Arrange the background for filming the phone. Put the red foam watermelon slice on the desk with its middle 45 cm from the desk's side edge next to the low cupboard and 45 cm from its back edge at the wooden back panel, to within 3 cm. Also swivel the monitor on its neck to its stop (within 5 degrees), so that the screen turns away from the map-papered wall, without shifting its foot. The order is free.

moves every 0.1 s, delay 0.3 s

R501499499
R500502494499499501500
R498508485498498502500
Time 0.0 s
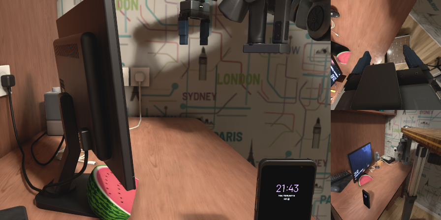C512 R523496497500600499570500572094e593449552

R496516474497497504500
R493522464495496507500
R489524458493494509500
R486524456492493510500e478525498
R484522455491492511500e478527497
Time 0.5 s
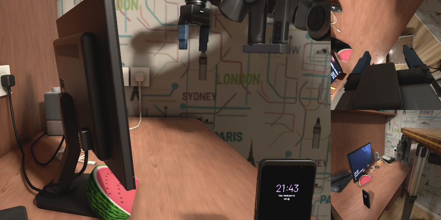C512 R522502489496600495567506574094e590452552

R483520454490492512460e478531496
R481519454490491512460
R481516455490491512460
R481513457490491513460
R481511458490491513460e483535492
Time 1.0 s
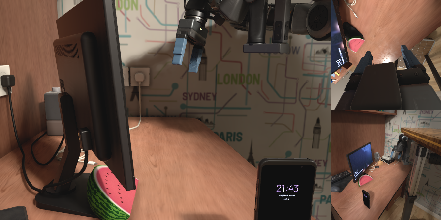C512 R513515464479595478553531579080e578467551

R481509458489491513460e484533490
R481508457489491513460
R482506458490492513460
R484504457490492513500
R486502456490491513500e485534481
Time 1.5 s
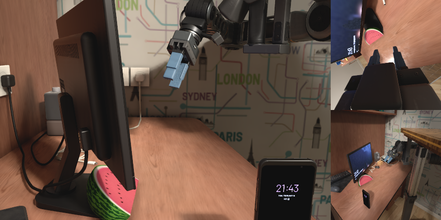C512 R503523440464582455529555578035e566485545

R487501454490491513500e485532480
R489500453490492513500e485533477
R492499451489492513500e486535475
R495497449489491513500
R499496448490491512500
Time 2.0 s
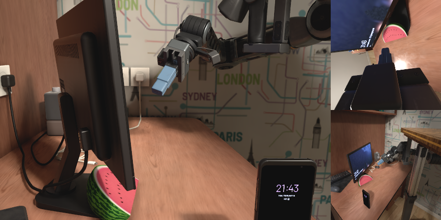C512 R495525416456562435502573568000e557504535

R503495447491492512500
R506495447492493511500e486529464
R509495452493494509500e489525466
R510495458494496508500e492522469
R510495468495497506500e495517475
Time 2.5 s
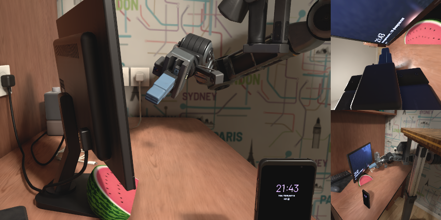C512 R494525387457538418474582552000e549522518

R507496480497498503500
R504497489
R503498494499499501500
R502498497
hold
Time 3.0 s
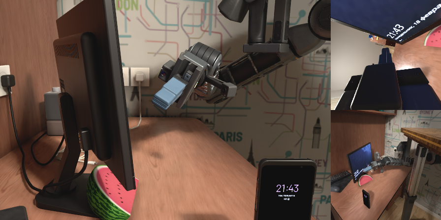C512 R498523369460527413463582543000e544531504

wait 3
R502498500
R503497500
hold
hold
R501498500
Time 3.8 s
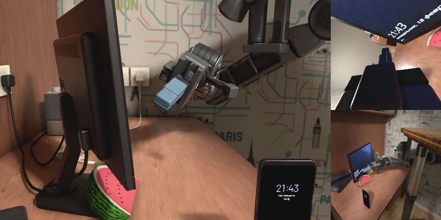C512 R499523368460526412462583542000e544532502

hold
R500498498
R498499490
R496501482
R494501476
R491500475
R491500479e489498480
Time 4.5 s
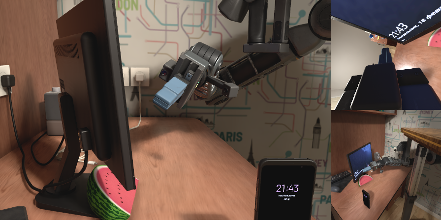C512 R499523366460526412462583542000e543533500

R493500484e491497485
R494498487e493498488
R494497489500501501500e495499489
R494498491500503501500
R493498491500505500500
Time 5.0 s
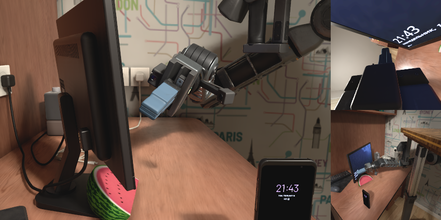C512 R494524354460527412462583542000e538532489

R491498491500507500500
R489498489500509500500
R485497487499512500500
R481497485499514500500e502513465
R478498485500516500500e500508464
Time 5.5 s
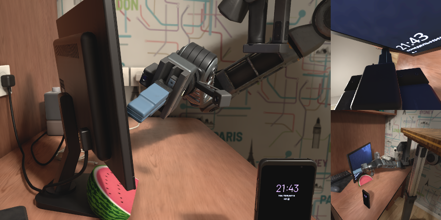C512 R489524348454527415465582545000e537535481

R477498486500516501500e500505463
R476498487499516501500e500503464
R476498488499516500500
R477497489500516500500
R478497491500514500500
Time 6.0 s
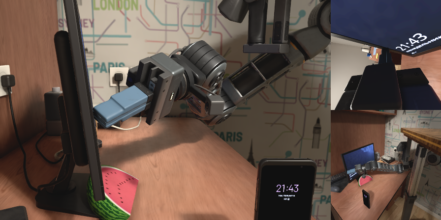C512 R478524340434527430478582552000e538540462

R482497494500512501500
R486497496500509501500
R490497497499506500500
R493497498
R497498499500501500500
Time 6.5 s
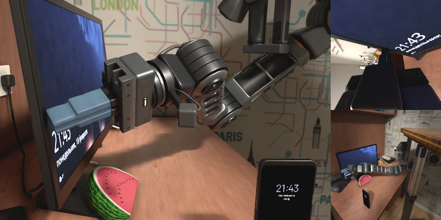C512 R466524335417527451493582556000e537538445

hold
hold
R501498500
R499498500
R497498499e497495501
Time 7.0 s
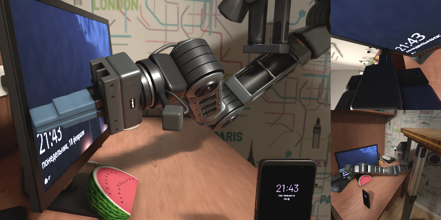C512 R462524334414527456496583556000e537537441

R496498499
R497498499
R497498499
R496498499
R496497499
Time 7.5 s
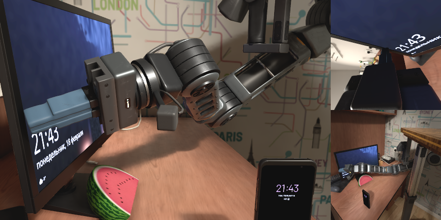C512 R460524334415527455496583556000e536535441

R496497499e503503496
R496497500e505505494
R496498500e504504495
R502498500e499499501
Re498498503
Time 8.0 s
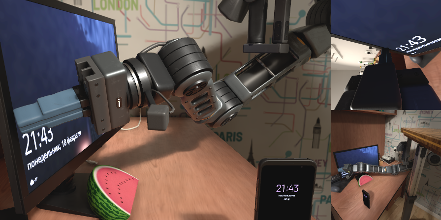C512 R457524333415527455496583556000e536535439

hold
R501498500
hold
hold
R504499500
R507499500
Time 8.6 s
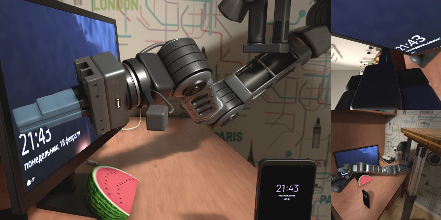C512 R457524333415527455496583556000e536535439

R509499501
R511501503500501499500
R516504507501503496500
R520508511502505492540
R520511515503506488540
R519513518503508485540
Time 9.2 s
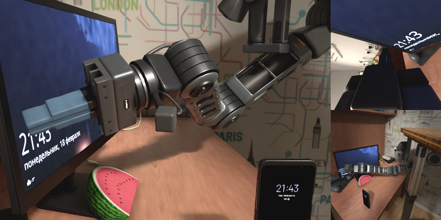C512 R461525334414527456497583556000e537537440

R518514518503509484540e501500496
R517514517503509484540e499498495
R515513517503509484540
R514514517504509484540
R513513517504509484540
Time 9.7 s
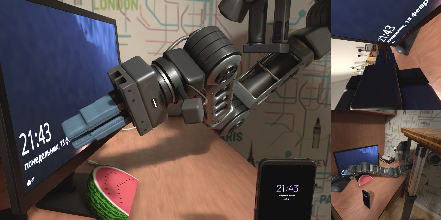C512 R471532342418548468523577559015e540540439

R513513517503509484540
R513513517503509484540
R513514517504509484534
R512514518504508484500
R511514519503508484500
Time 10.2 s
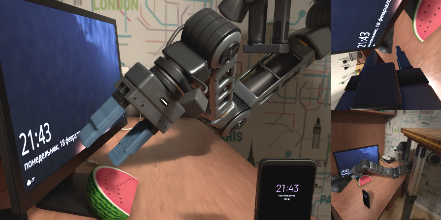C512 R478540352433572485554562557060e540540435

R511516519503509484500e499499500
R511518518503509485500e491492509
R508518518503508486500e485486519
R505518518503506488500e486486520
R502515513502504492500e493494513
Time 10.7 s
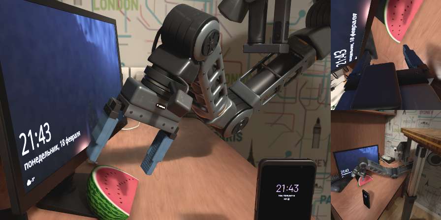C512 R484549362457590500578538549094e541539433

R499510507e499500506
R499505503500501499500
hold
hold
hold
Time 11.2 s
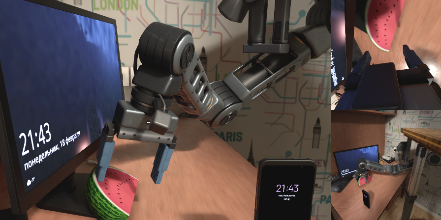C512 R485558370473596507588521542094e535535441

R498505497
R495512495500501500500
R495516497
R496516499500501500500
R496515500
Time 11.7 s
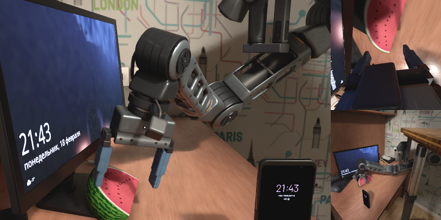C512 R484561369474596507589521541094e536535440

R496513501
R498511501
R499508501
R499506501
R499505501
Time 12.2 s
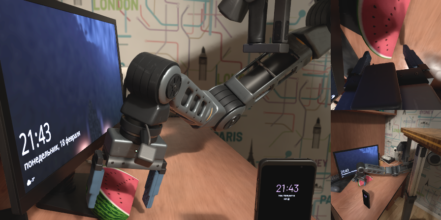C512 R481570369474596508589520540094e538537440

R500502500
hold
R501498500500500501460
R501498500500501501460
R501498500500501500460
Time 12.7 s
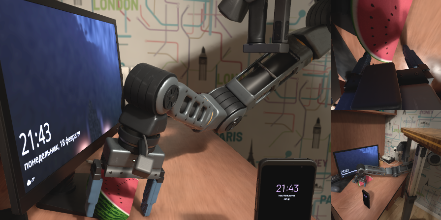C512 R481574369474596508589520540094e539539440

hold
R501498500500500500460
R501498500500500500460
R501498500500500500460
hold
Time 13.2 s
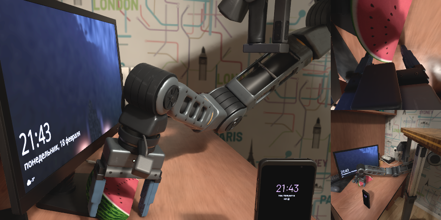C512 R481574369474596508589521540078e539539440

hold
hold
hold
hold
hold
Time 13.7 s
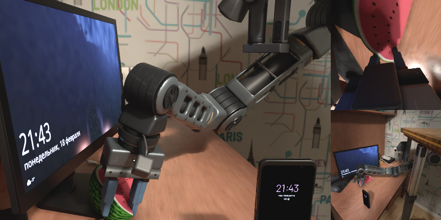C512 R481574369474596508589521540036e539539440

hold
R503494500
R506488500
R511483502e498499505
R516480506
R522482514
R526487520500500500500e502506524
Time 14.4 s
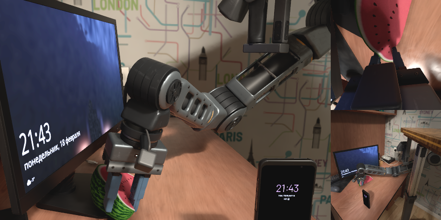C512 R482571369474596508590521540035e538539440

R527492524e494497537
R525497528e491493542
R524502529e496496540
R522505527e501499535
R517509522e502499528
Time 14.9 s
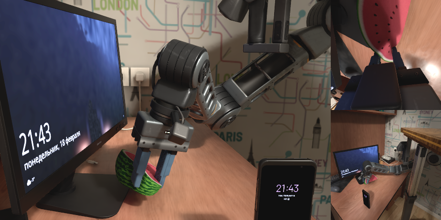C512 R494564379473596507589522540035e538540451

R512513516e502499523
R507513509e503501514
R504512504
R502509502
R501506501
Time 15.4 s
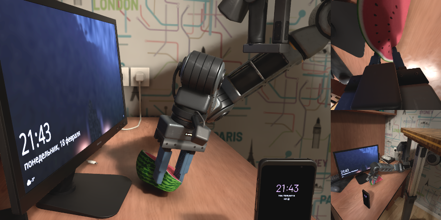C512 R503569391474596507589522540035e537539469

R501503500
hold
hold
hold
R501498500500500500540
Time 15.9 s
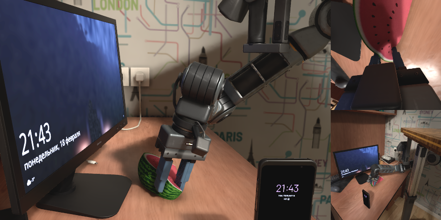C512 R503573392474596508589521539035e539541471

hold
hold
hold
hold
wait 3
R503493500500500500519
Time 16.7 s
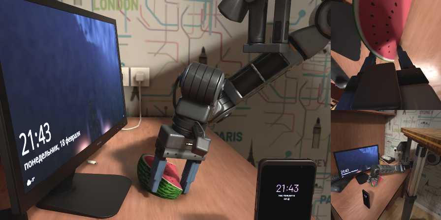C512 R503573392474596508589521539067e539541470

R505485499e493491500
R508474497e483477502
R511464497e475462504
R512459497e473455504
R512458497500499500500e475454502
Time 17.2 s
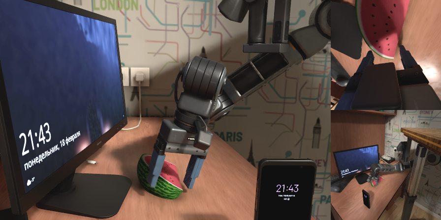C512 R504569391474596508590521539075e538539470

R511464497e480459501
R508473498e485464500
R506484499e491476500
R503493500
hold
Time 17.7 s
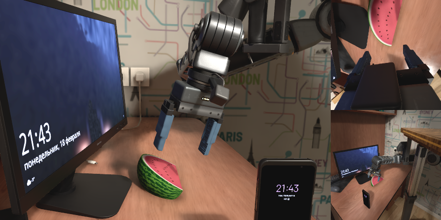C512 R510549390473596507589522540094e525517472

R501498500
hold
hold
hold
hold
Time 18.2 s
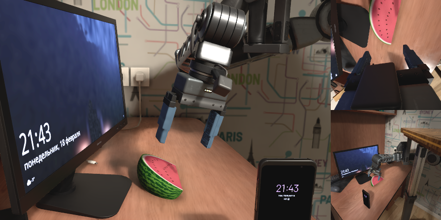C512 R510547389474596507589521540094e522511472

hold
hold
hold
hold
hold
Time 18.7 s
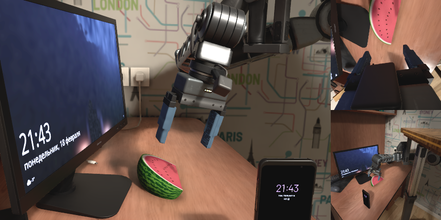C512 R510547389474596507589521540094e522511472

done
